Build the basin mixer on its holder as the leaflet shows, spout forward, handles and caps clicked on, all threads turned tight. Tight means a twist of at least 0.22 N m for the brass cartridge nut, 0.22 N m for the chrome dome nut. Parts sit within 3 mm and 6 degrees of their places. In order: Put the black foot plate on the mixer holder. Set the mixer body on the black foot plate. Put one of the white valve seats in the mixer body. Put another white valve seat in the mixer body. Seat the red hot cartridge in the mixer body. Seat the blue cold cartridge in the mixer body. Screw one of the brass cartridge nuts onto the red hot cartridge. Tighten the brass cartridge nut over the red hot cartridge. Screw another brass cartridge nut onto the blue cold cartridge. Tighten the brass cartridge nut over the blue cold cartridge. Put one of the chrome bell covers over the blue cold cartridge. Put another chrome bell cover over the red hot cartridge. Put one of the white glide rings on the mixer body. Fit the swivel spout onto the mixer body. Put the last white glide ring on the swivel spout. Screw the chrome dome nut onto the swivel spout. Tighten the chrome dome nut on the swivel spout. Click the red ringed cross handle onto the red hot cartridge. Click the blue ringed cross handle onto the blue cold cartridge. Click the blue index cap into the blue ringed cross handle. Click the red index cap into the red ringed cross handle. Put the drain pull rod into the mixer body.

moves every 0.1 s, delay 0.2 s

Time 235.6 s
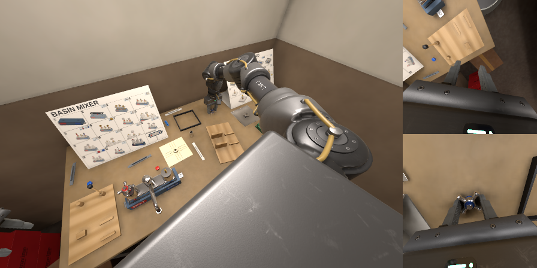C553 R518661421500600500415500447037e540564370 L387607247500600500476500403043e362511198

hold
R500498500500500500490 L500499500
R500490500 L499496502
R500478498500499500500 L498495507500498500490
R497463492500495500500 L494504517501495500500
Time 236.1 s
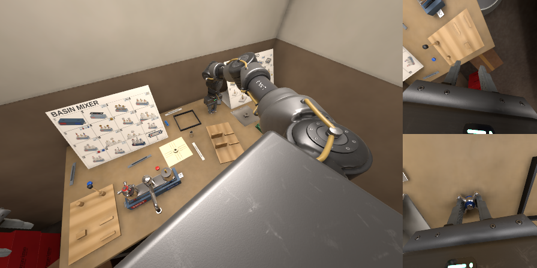C553 R518661421500600500415500447030e540564370 L387607247500600500476500403043e362511198

R492454483500490500500e524461501 L491517527500492500500
R485458469500483500500 L488527536500490500500
R480470457499477500500 L486530541500488500500e501518541
R477480450499472500500 L485531543501487500500e503519541
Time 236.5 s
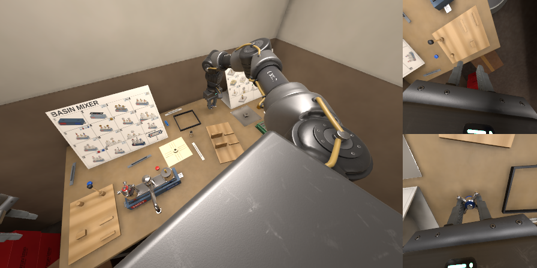C553 R515646417500600501420501439030e547554371 L384610256500600499484500401033e362513203

R476484447499470500500 L485532544501488501500e504522541
R476486446499470500500 L486532543501488501500
R476487446499470500500 L486532543501488501500
R475487446499470500500e490486499 L485532543501488500500
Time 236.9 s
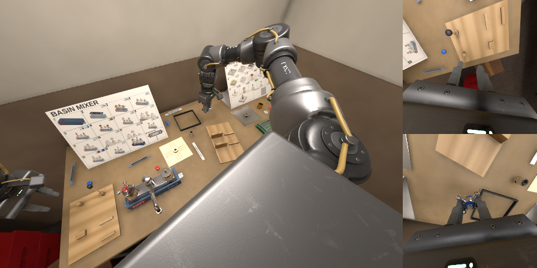C553 R507637397500600501449501414030e555544370 L378623273500600499501499400033e363520220

R475487446499470500500 L486531543501488500500
R475488446499470499500 L487530540501488501500
R475488445499470500500 L489530535501490501500
R475487446499470500500 L492527522501494501500
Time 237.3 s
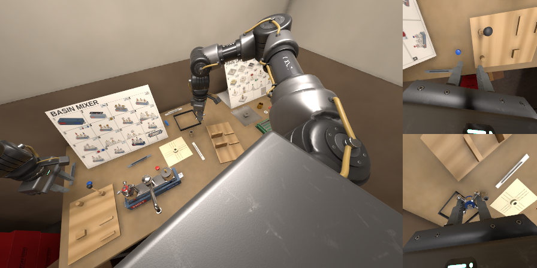C553 R497632375500600501488501401030e553538370 L372635290501600500518500402033e367532235

R475487445499470500500 L496522510500497500500
R474486444500469500500e460485495 L499513502
R475487445500470500500e456484492
R475487446499470499500
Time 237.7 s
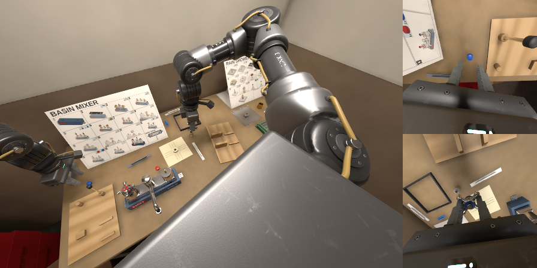C553 R487627354500600501529501404030e542534369 L370645298500600499526499403033e370542245

R476487446499471499500
R476487447499470500500
R476487447499470500500
R476487447499470500500e450485475
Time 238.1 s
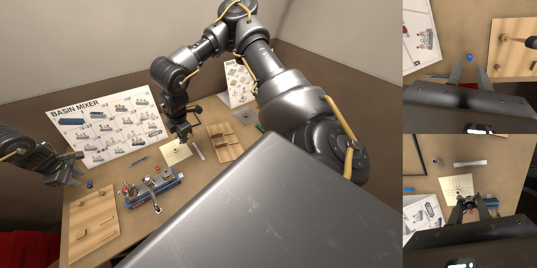C553 R477622332501600501566500425030e524528365 L370646298500600500526500403033e371543245

R476487447500471500500
R478490452500474500500
R482494460500479500500
R489504476499487500500
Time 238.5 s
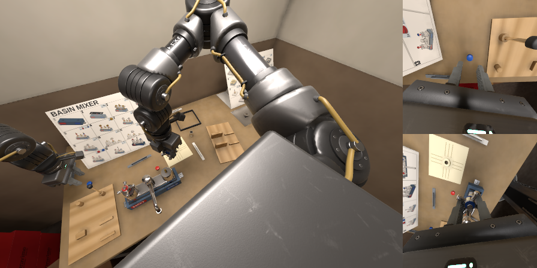C553 R468617311500600501591500458030e504523356 L370646298500600500525500403033e371543246

R495513490499494501500
R499512498
hold
R501500500
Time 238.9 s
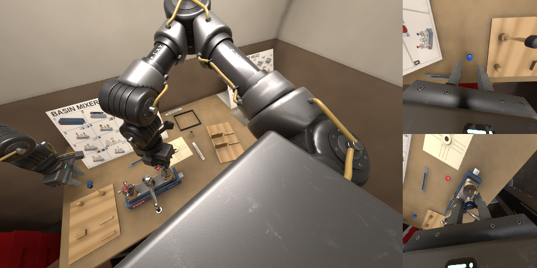C553 R464619302500600500596500474030e493524349 L370646298500600500525500403033e371543246

hold
hold
hold
R501509500 L500509500
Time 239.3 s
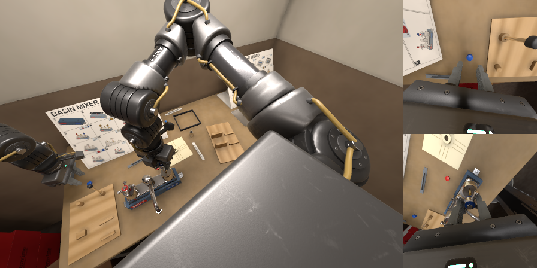C553 R464620302500600500596500474030e492525349 L370646298500600500525500403033e371543246

R501518500 L500518500
R500521499 L500529500
R500518500 L500534501
R500513500 L500530500
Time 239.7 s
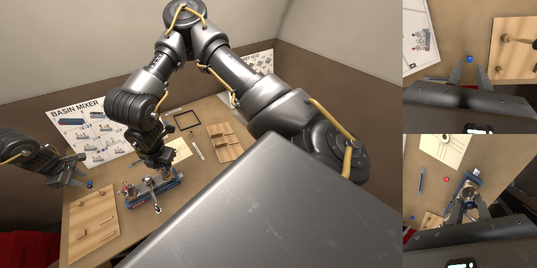C553 R464624302500600500596500474030e491528350 L370651298500600500525500403033e371545246

R500508500 L500519500
R500505499 L501508500
R500504500
R500502500 L500500500
